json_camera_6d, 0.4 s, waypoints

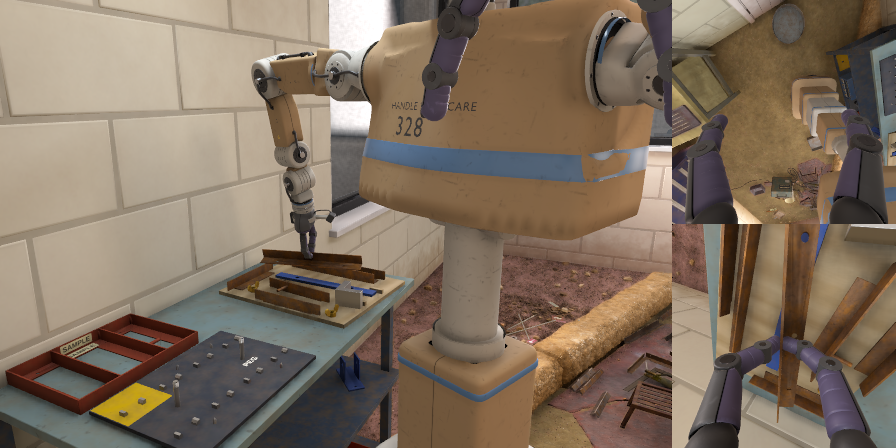R -74 85 1444, 10 85 51, -26 52 -82, 0, tips 0 -10 144, 0 3 145. L 115 -71 289, 1 97 25, -64 -18 75, 126, tips 0 75 146, 0 -74 147. Base. Camera 1391, -1 -97 -25
{"right": {"position": [-0.074, 0.085, 1.444], "rotation": [0.960, 0.054, -0.273, -0.261, 0.517, -0.815], "gripper": 0.000, "thumb": [0.000, -0.010, 0.144], "index": [0.000, 0.003, 0.145]}, "left": {"position": [0.115, -0.071, 0.289], "rotation": [-0.771, 0.166, -0.615, -0.637, -0.181, 0.750], "gripper": 0.126, "thumb": [0.000, 0.075, 0.146], "index": [0.000, -0.074, 0.147]}, "base": [0.000, 0.000, 0.000]}

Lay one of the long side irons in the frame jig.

{"right": {"position": [-0.197, 0.106, 1.366], "rotation": [0.997, -0.032, 0.074, 0.080, 0.453, -0.888], "gripper": 0.000, "thumb": [0.000, 0.018, 0.127], "index": [0.000, -0.036, 0.113]}, "left": {"position": [0.116, -0.072, 0.289], "rotation": [-0.771, 0.166, -0.615, -0.637, -0.182, 0.749], "gripper": 0.126, "thumb": [0.000, 0.075, 0.146], "index": [0.000, -0.074, 0.147]}, "base": [0.000, 0.000, 0.001]}
